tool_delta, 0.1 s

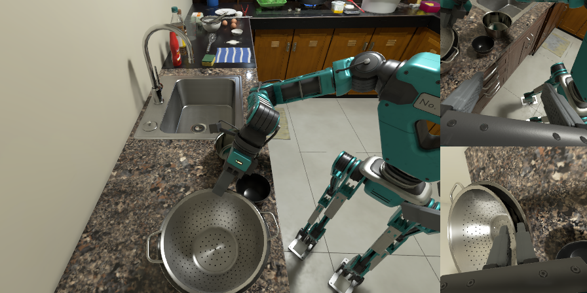R -15 490 333, -49 80 -34, 14 45 88, 14. L 359 359 210, -36 63 69, 90 4 43, 94. Camera 639, -2 71 70, 100 3 0

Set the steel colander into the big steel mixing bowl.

R511506471499500496518 L500500500
